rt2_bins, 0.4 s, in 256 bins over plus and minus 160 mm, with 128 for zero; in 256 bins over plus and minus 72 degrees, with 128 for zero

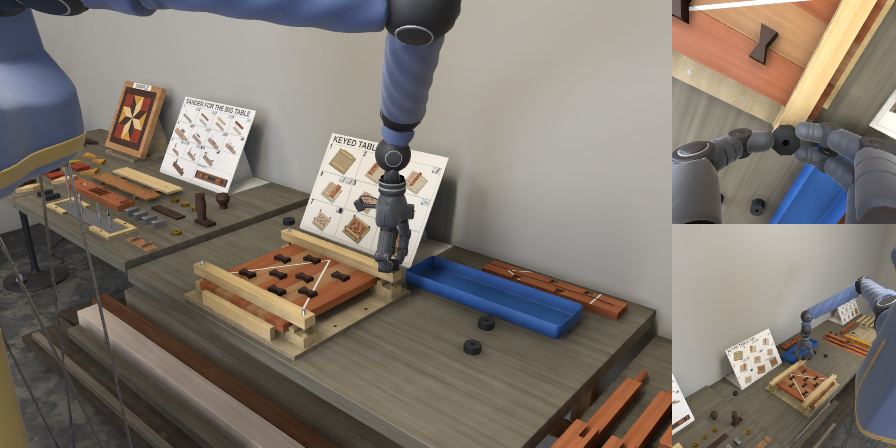R 506 -672 90, 0 1 -100, 100 -3 0, 24, tips 0 -23 158, 15 22 159, -15 24 160. Base. Camera -776 -992 724, 88 31 -37, 32 -95 -2

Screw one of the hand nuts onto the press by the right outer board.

0 129 129 128 128 128 54 240 128 119 134 128 135 131 128 137 133 128 128 128
